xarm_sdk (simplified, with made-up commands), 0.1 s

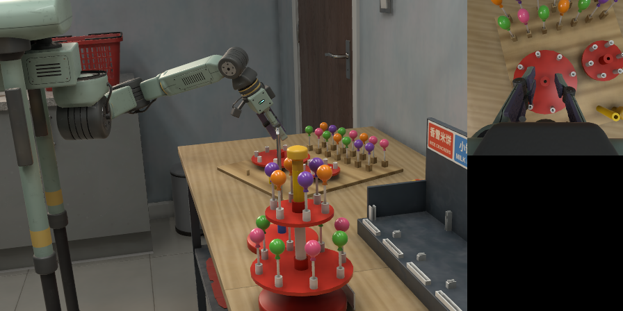R 750 156 105, 50 5 -87, 9 -100 0, 36. Base. Camera 358 -1520 544, 14 95 -28, 98 -17 -6
arm.set_servo_cartesian([750.0, 155.9, 104.9, -179.9, -30.0, 5.0])
arm.set_gripper_position(254)
base.move(0.0, 0.0, 0.0)

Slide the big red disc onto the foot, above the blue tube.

arm.set_servo_cartesian([750.0, 155.9, 97.9, -179.8, -30.0, 5.0])
base.move(-0.1, 0.0, 0.0)
